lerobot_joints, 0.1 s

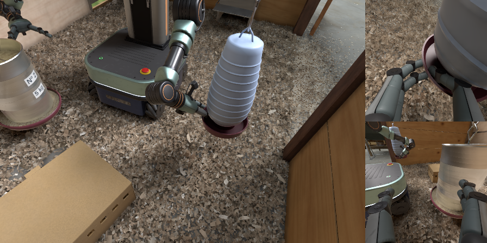R joints -21 41 48 -44 92 127, 246 -391 326, 41 89 -19, 91 -41 5, 126, tips 0 -75 146, 12 74 147, -12 74 147. L joints 2 10 68 156 106 60, 264 437 246, -56 51 -65, 53 83 20, 3, tips 0 13 142, 12 -12 149, -12 -2 140. Torso joints 300. Camera 817 533 825, -62 -20 -76, -37 93 6
{"right_j1.pos": -21.0, "right_j2.pos": 41.0, "right_j3.pos": 48.3, "right_j4.pos": -44.1, "right_j5.pos": 92.1, "right_j6.pos": 127.4, "right_grip.pos": 100, "right_thumb_x.pos": 0.0, "right_thumb_y.pos": -74.9, "right_thumb_z.pos": 145.6, "right_index_x.pos": 11.5, "right_index_y.pos": 73.6, "right_index_z.pos": 146.7, "right_middle_x.pos": -11.5, "right_middle_y.pos": 73.6, "right_middle_z.pos": 146.7, "left_j1.pos": 1.7, "left_j2.pos": 9.9, "left_j3.pos": 68.1, "left_j4.pos": 155.9, "left_j5.pos": 105.7, "left_j6.pos": 60.2, "left_grip.pos": 2, "left_thumb_x.pos": 0.0, "left_thumb_y.pos": 12.9, "left_thumb_z.pos": 142.3, "left_index_x.pos": 11.5, "left_index_y.pos": -12.4, "left_index_z.pos": 148.6, "left_middle_x.pos": -11.5, "left_middle_y.pos": -1.7, "left_middle_z.pos": 140.4, "t1.pos": 300.0}

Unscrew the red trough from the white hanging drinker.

{"right_j1.pos": -21.0, "right_j2.pos": 41.0, "right_j3.pos": 48.3, "right_j4.pos": -44.1, "right_j5.pos": 92.1, "right_j6.pos": 127.4, "right_grip.pos": 100, "right_thumb_x.pos": 0.0, "right_thumb_y.pos": -74.9, "right_thumb_z.pos": 145.6, "right_index_x.pos": 11.5, "right_index_y.pos": 73.6, "right_index_z.pos": 146.8, "right_middle_x.pos": -11.5, "right_middle_y.pos": 73.6, "right_middle_z.pos": 146.8, "left_j1.pos": -6.7, "left_j2.pos": 8.7, "left_j3.pos": 77.4, "left_j4.pos": 150.4, "left_j5.pos": 102.1, "left_j6.pos": 53.8, "left_grip.pos": 0, "left_thumb_x.pos": 0.0, "left_thumb_y.pos": -2.2, "left_thumb_z.pos": 134.9, "left_index_x.pos": 11.5, "left_index_y.pos": 0.5, "left_index_z.pos": 144.0, "left_middle_x.pos": -11.5, "left_middle_y.pos": 12.0, "left_middle_z.pos": 132.1, "t1.pos": 299.9}
